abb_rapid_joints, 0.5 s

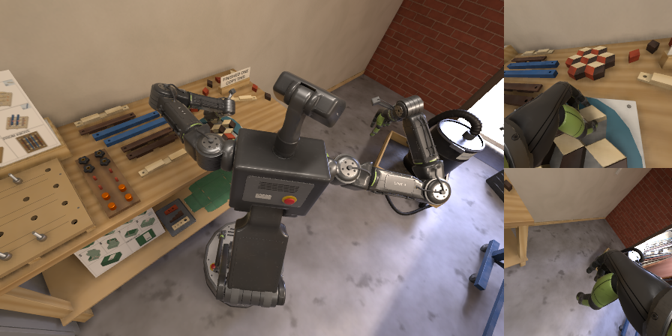R joints 119 99 -80 126 85 -96 40, 331 -433 279, 0 1 -100, 96 -27 0, 29, tips 15 16 124, 15 77 126, 7 43 74, -10 40 66, -22 39 59. L joints 93 47 -114 110 45 -88 155, 524 284 41, 38 -9 -92, -24 -97 0, 17, tips 15 -25 124, 15 -69 125, 6 -45 63, -10 -43 56, -22 -42 51. Torso joints 420. Base. Camera -446 132 889, 61 -7 -79, 6 -99 14
T_ROB_R: MoveAbsJ [119.1,98.6,-79.8,125.7,84.7,-96.3,39.7], vmax, fine, tool0;
T_ROB_R: g_MoveTo 29.0;
T_ROB_R: Set_thumb [14.7,16.4,124.3];
T_ROB_R: Set_index [14.8,77.3,125.7];
T_ROB_R: Set_middle [6.6,43.4,73.9];
T_ROB_R: Set_ring [-10.1,39.9,65.6];
T_ROB_R: Set_little [-21.7,39.1,59.3];
T_ROB_L: MoveAbsJ [93.3,47.1,-114.3,109.9,45.1,-88.1,155.4], vmax, fine, tool0;
T_ROB_L: g_MoveTo 16.9;
T_ROB_L: Set_thumb [14.7,-24.9,124.2];
T_ROB_L: Set_index [14.9,-69.0,124.9];
T_ROB_L: Set_middle [6.4,-44.5,62.9];
T_ROB_L: Set_ring [-9.7,-42.6,56.0];
T_ROB_L: Set_little [-22.0,-42.3,50.9];
Set_torso [419.6];
Set_base [0.0,0.0,0.0];

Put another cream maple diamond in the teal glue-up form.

T_ROB_R: g_MoveTo 28.7;
T_ROB_R: Set_thumb [14.8,16.7,124.3];
T_ROB_R: Set_index [14.8,77.5,125.7];
T_ROB_R: Set_middle [6.6,43.4,74.0];
T_ROB_R: Set_ring [-10.1,40.0,65.2];
T_ROB_R: Set_little [-21.2,39.0,58.6];
T_ROB_L: MoveAbsJ [93.0,47.1,-114.3,109.7,44.8,-87.9,155.5], vmax, fine, tool0;
T_ROB_L: g_MoveTo 1.8;
T_ROB_L: Set_thumb [15.2,-30.9,123.2];
T_ROB_L: Set_index [15.9,-63.0,123.9];
T_ROB_L: Set_middle [6.4,-44.6,62.8];
T_ROB_L: Set_ring [-9.9,-42.8,56.0];
T_ROB_L: Set_little [-21.3,-41.5,51.5];
